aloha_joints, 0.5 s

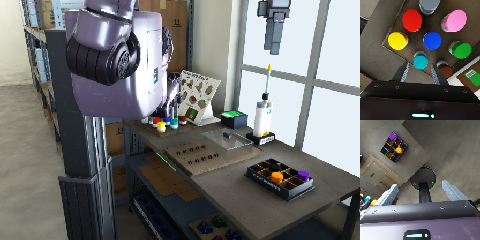R joints 164 -5 -137 89 -30 74 -166, 443 28 541, 0 0 -100, 0 -100 0, 110. L joints -2 18 88 83 14 -101 67, 59 694 92, 0 0 -100, 20 98 0, 56. Torso joints 815. Base. Camera 325 -746 608, -15 93 -35, 99 16 1
[-0.033, 0.309, 1.538, 1.449, 0.242, -1.761, 1.162, 0.51, 2.862, -0.079, -2.394, 1.549, -0.515, 1.300, -2.900, 1.00, 0.815, 0.000, 0.000, 0.000]

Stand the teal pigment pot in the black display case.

[-0.016, 0.304, 1.544, 1.369, 0.243, -1.676, 1.152, 0.31, 2.862, -0.079, -2.394, 1.549, -0.515, 1.300, -2.900, 1.00, 0.815, 0.000, 0.000, 0.000]
